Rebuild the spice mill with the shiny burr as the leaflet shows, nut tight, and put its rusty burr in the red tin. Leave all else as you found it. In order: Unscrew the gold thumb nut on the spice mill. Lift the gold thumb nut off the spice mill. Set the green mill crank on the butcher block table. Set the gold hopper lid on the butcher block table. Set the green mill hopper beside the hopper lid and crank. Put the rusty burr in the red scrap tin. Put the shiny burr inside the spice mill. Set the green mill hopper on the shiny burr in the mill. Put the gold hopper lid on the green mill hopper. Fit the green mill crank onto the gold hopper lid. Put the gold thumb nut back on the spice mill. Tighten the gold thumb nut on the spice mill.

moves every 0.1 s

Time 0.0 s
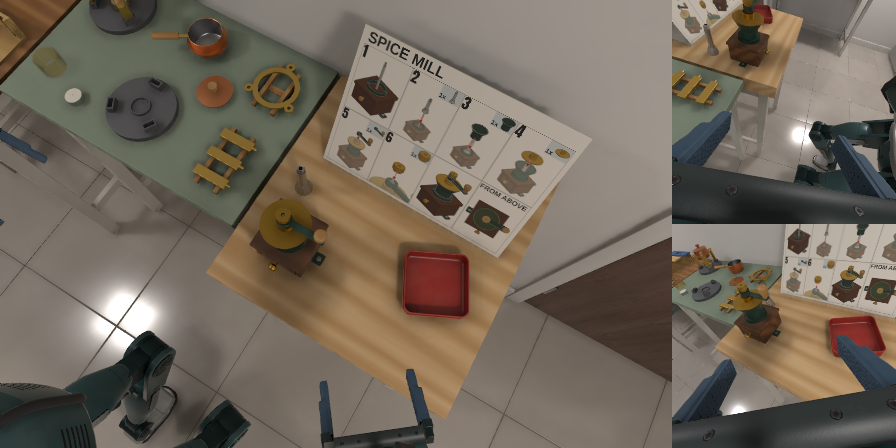C571 R508671252488549586599501513110e486677144 L369676324575558468460501409110e275688311

hold
R500498500 L500498500
R500493500e500493500 L500493500e500493500
R500487500e500486500 L500487500e500487500
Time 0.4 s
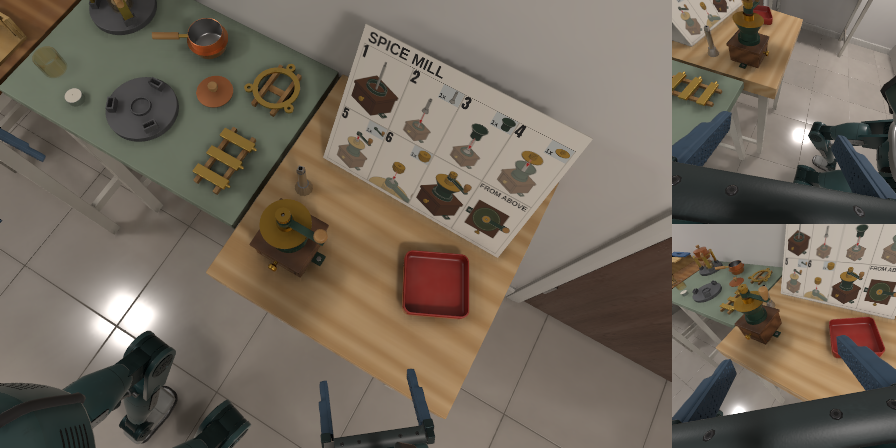C571 R508668252488549586599501513110e486676144 L369674324575558468460501409110e275687311

R500481500e500481500 L500481500e500481500
R500476500e501480502 L500476500e500476500
R500474500e502479502 L500473500e500473500
R500476500e501478501 L500475500e500475500
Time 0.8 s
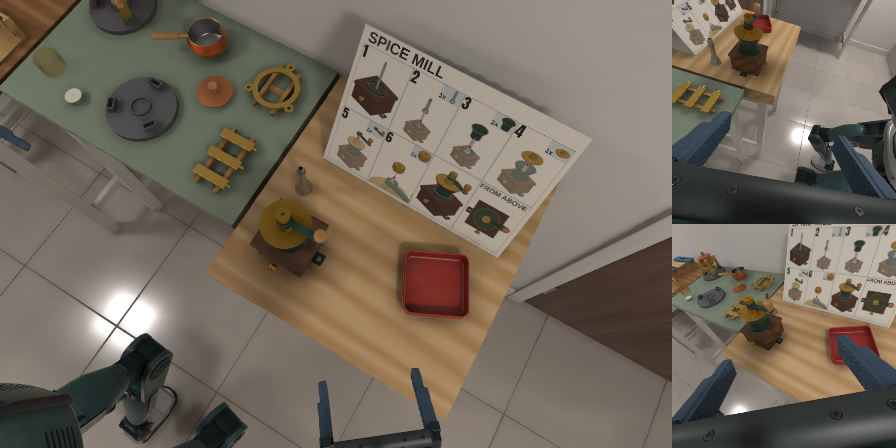C571 R508658252488549586599501513110e487668145 L369664324575558467459501409110e275677311

R500476500e500477501 L500477500e500476500
R500477500e500477500 L500478500e500478500
R500479500e500477499 L500479500e500479500
R500478500e500477500 L500478500e500478500
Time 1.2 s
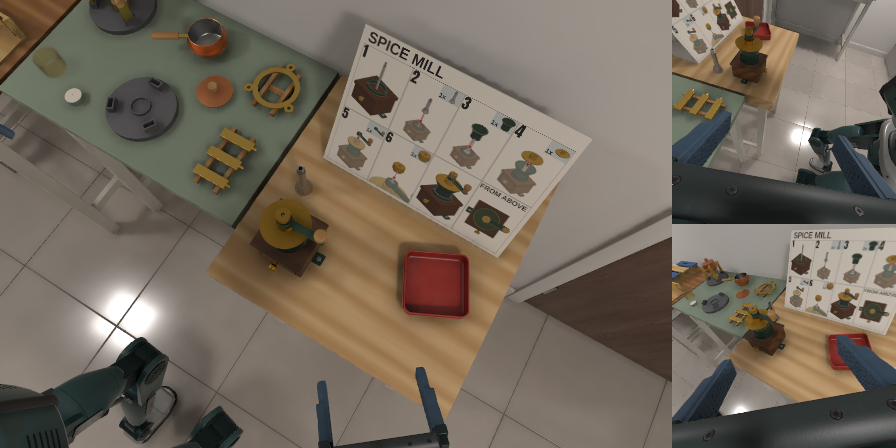C571 R508649252488549586599501513110e487658145 L369654324575558467460501409110e275667311

R500477500e500477500 L500477500e500477500
R500478500e500477500 L500478500e500478500
R500478500e500478500 L500478500e500479500
R500478500e500478500 L500479500e500479500
